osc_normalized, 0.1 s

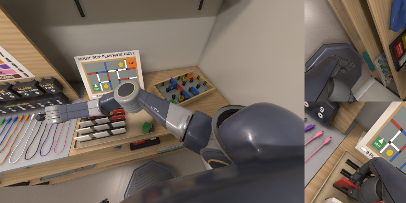R 552 207 917, 0 0 -100, 98 -22 0, 3, tips 15 36 126, 24 54 126, 7 54 126, -10 40 66, -21 39 59. L 98 252 686, 6 -99 -14, -40 -15 90, 96, tips 15 12 123, 21 -106 124, 4 -106 125, -13 -107 122, -28 -104 102. Base. Head -25 52. Camera 100 -30 1467, 55 -26 -79, -42 -91 0

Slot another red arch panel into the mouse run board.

[0.000, 0.000, 0.000, 0.000, 0.000, 0.000, 1.00, 0.000, 0.000, 0.000, 0.000, 0.000, 0.000, 0.000, 0.000, 0.000, 0.000, 0.000, -0.010, 0.000, 0.000, 0.000, 0.000, 0.000, 0.000, 0.000, 0.000, 0.000, -1.00, 0.000, 0.000, 0.000, 0.000, 0.000, 0.000, 0.000, 0.000, 0.000, 0.000, 0.000, 0.000, 0.000, 0.000, 0.000, 0.000, 0.000, 0.000, 0.000, 0.000]
